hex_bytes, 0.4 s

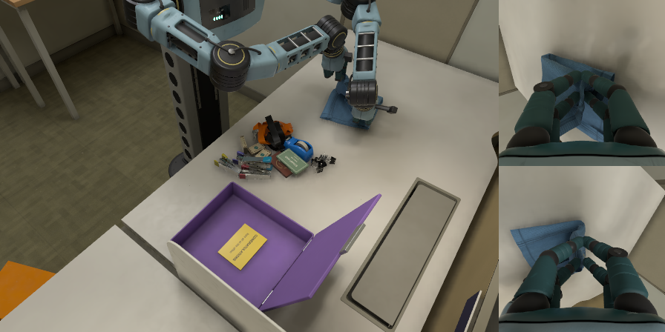R 282 686 969, 30 86 41, 34 -50 80, 0, tips 19 -3 132, 19 6 133, -19 8 132, -19 -8 132. L 376 775 869, 34 79 51, -31 61 -73, 0, tips 19 5 132, 19 -8 132, -19 -9 132, -19 8 132. Base. Camera 1563, 0 77 64, 100 0 0

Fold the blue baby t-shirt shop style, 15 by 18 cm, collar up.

80A808800800800800FF28008008008008008008008008008008008008257A67C87E58057FAFFF8007067698009697098009766FF8006976FF800800800
